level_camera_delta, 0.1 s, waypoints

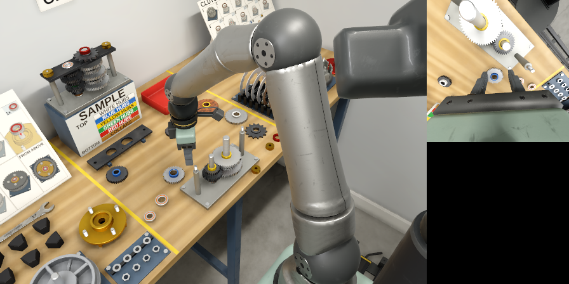R -92 706 679, 0 100 0, 6 0 -100, 46. Base. Camera 816, -2 70 72, 100 3 0

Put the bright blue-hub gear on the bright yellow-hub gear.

R479501513500500501500 B500500500
